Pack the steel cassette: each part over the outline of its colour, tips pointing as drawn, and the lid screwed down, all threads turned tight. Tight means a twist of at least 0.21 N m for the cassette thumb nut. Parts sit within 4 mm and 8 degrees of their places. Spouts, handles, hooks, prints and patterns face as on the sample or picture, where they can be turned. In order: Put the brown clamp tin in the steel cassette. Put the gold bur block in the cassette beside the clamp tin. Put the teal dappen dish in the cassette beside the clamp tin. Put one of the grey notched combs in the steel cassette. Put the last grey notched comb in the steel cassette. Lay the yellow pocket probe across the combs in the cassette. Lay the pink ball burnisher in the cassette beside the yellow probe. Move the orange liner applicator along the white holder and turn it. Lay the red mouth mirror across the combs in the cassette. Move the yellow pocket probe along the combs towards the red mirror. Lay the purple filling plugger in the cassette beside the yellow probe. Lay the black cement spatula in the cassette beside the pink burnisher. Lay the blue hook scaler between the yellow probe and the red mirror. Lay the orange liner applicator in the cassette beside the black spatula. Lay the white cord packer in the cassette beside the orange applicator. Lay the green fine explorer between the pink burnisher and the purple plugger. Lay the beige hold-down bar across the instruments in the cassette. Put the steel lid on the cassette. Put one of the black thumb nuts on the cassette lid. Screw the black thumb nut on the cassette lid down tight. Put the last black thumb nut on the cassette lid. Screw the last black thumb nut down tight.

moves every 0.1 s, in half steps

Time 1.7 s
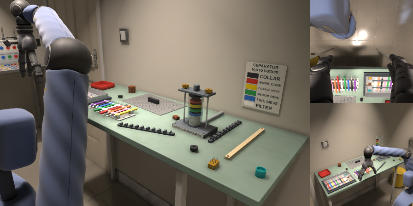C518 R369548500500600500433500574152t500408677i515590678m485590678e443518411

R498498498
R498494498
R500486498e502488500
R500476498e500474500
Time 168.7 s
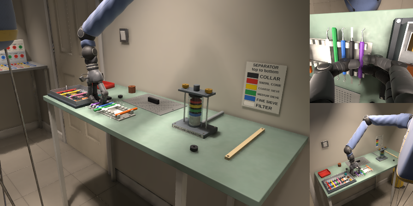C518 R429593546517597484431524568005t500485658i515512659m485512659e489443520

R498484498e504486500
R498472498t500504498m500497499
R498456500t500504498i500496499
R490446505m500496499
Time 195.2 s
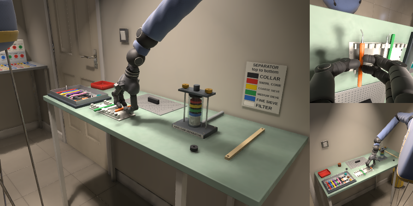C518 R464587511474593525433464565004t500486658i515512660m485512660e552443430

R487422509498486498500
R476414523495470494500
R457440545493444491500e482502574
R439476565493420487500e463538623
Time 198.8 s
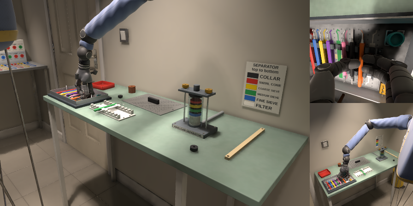C518 R397594579483597518569525432004t500486658i515512660m485512660e493456515

hold
Rt500503498i500498499m500497498
R498498498t500501500i500499500m500499500
Rt500499500i500501500m500501500
Rt500498500i500502500m500502500
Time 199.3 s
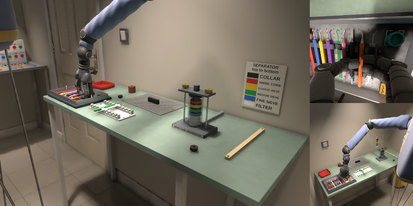C518 R397594579483597518569525432005t500485658i515513660m485513660e493456515

Rt500496500i500503500m500503500
hold
Rm500502500
Ri500502500
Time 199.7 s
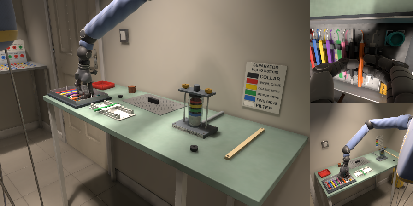C518 R397594579483597518569525432010t500482658i515514660m485515660e493456515

R498496498i500502500m500502500
R498486498t500498501
R500474498i500502500
R502458496t500500501i500501500
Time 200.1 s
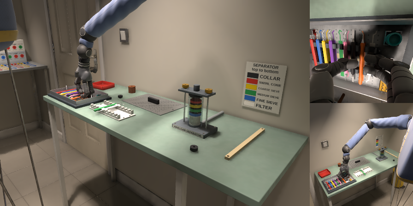C518 R397591579483597518569525432013t500481659i515516660m485516660e494455515

R505446489t500501500
R523438471
R545440451502500500500
R567460431502500502500e580470439
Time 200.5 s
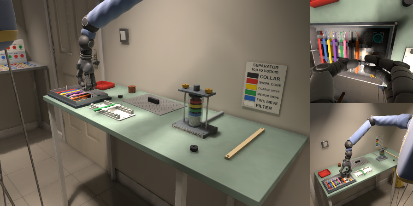C518 R404579572483597519569526432013t500482659i515517660m485517660e503448510

R578484419
R583496415500498504500
R581500415
R581498415502500502500
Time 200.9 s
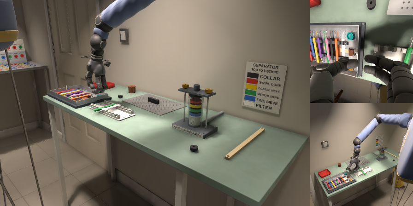C518 R422578554481596520569528433013t500482659i515517660m485517660e521445492

R581498415502500502500e580490397
R581500415500500504500
R580504417500500504500
R573520426
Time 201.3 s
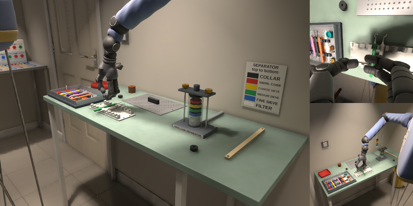C518 R440579536479595522568531433013t500482659i515517660m485517660e537444469

R558532440502500502500
R538532458
R522524476
R509512489e503502490
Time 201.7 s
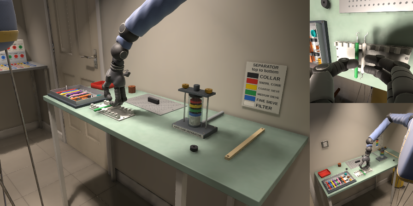C518 R448586528478595522568531433013t500482659i515517660m485517660e543446456

R502502496e500498498
hold
hold
R494508497
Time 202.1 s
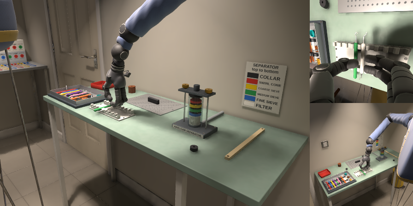C518 R448586528478595522567531433013t500482659i515517660m485517660e543446456

R490520497
R490524497
R494520499
R496518498
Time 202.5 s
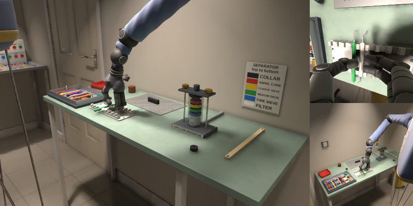C518 R447592528478595522567531433013t500482659i515517660m485517660e542449458

R496514498
R498506498500498500500
hold
hold
R498498498t500504500i500496500m500496500
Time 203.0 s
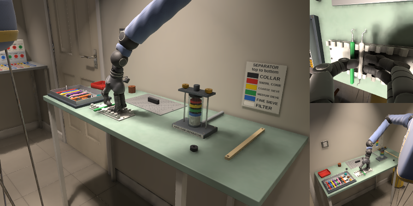C518 R447593528478595522568531434012t500482658i515517660m485517660e541450459

Rt500505500m500495500
Ri500495500m500495500
Rt500499500i500495500m500498500
Rt500500499i500500499m500499499
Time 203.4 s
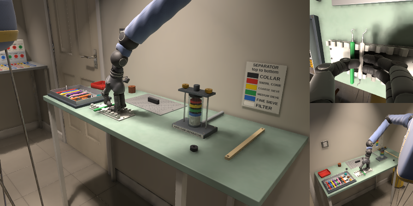C518 R447593528478595522568531434006t500485659i515513660m485513660e541450459

Rt500502498i500499499m500498499
R498498498t500505497i500499498m500497498
Ri500498499
Ri500497498m500497498
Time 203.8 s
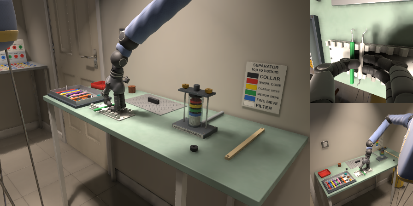C518 R447594528478595522568531434005t500485658i515513659m485512660e541450459

Ri500497499
hold
Rm500497499
hold
R498496498
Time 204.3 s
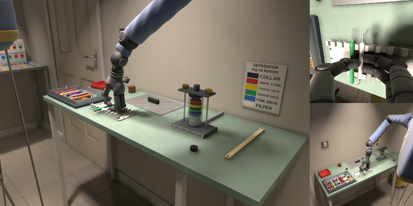C518 R447594528478595522568531434005t500485658i515512659m485512660e541450459

R498484498
R496472500
R489458509498500498500
R476448521e493476525
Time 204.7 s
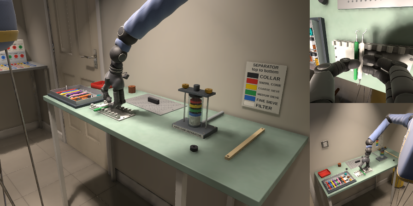C518 R445587529478595521568531434005t500485658i515512660m485512660e542448459

R456446541496500496500e472476561
R438450559493500493500e454480593
R422468577491500491500e434486620
R414488584491500491500e415496630
